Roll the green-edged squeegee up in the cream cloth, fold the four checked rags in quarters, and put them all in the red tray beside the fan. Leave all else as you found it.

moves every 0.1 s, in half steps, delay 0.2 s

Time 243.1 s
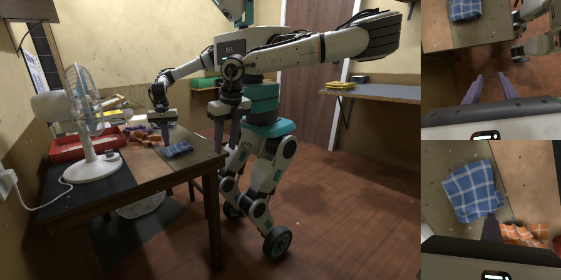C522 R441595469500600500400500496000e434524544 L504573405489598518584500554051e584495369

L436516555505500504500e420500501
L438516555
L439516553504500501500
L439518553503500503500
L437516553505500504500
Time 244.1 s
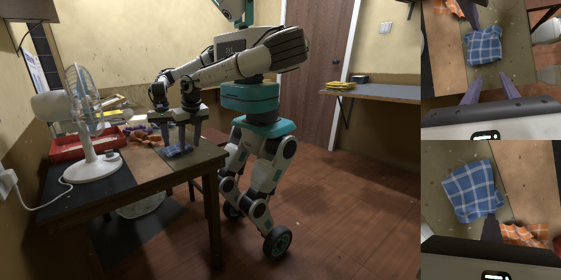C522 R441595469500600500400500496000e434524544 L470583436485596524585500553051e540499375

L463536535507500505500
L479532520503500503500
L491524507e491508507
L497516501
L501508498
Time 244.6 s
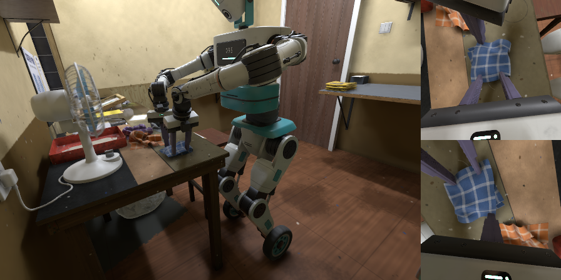C522 R441595469500600500400500496000e434524544 L460591446482594529585500553051e529506381

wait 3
L500502500
hold
hold
L498502499
hold
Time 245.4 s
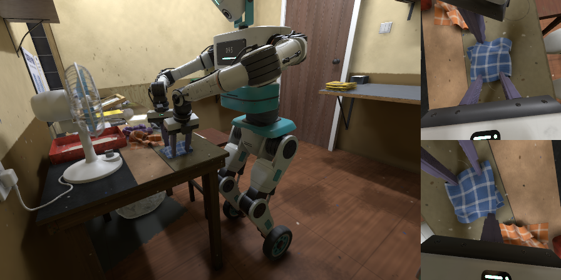C522 R441595469500600500400500496000e434524544 L460593446481594529585500553051e529507382

L499502502
hold
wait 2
R498506499500498500500
R494506498500496500500
R491506496500494500500
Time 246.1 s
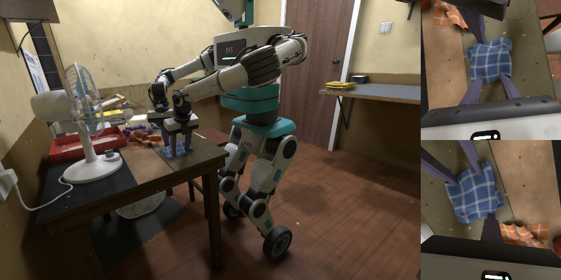C522 R441595469500600500400500496000e434524544 L460593446481594529585500553051e529507382

R486506492502492501500
R484506492502490501500
R484506492500490500500
R484506492500490500500
R482504491500490500500
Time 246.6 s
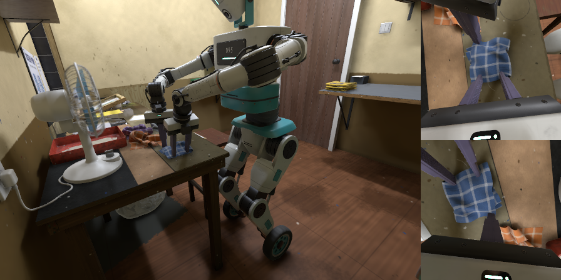C522 R438595468500600500401500489000e434523543 L460593446481594529585500553051e529507382

R484504492500490500500
R488506493
R493506495499496502500
hold
hold
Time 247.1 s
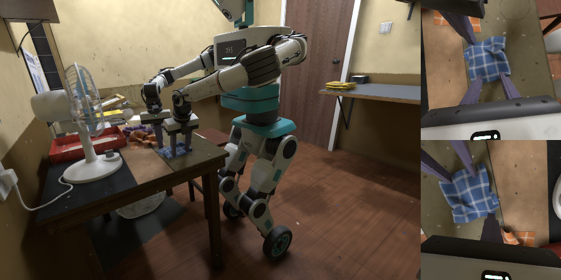C522 R434595465500600499402500481000e434522541 L460593446481594529585500553051e528507382

hold
L501490496
L502478494
L503468493
L509462487
L529462468497498497500
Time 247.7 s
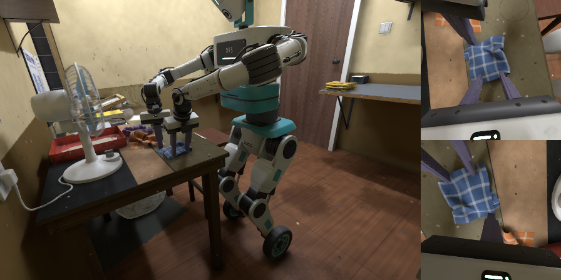C522 R434595465500600499402499480000e434522541 L460591445481594529585500553051e529506381

L547466452495500496500
L557470443493500495500e556470470
L560472440494500493500e560470472
L560470440494500493500e565474476
L561470438492500493500
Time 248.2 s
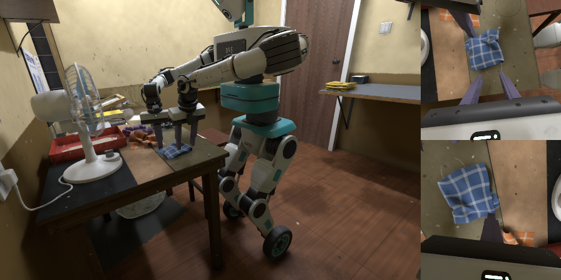C522 R434595465500600499402499480000e434522541 L469581435483595525584501554051e540499375

L561470438492500493500
L557472443491500495500
L548478454493500495500
L532484467
L515494484499502497500
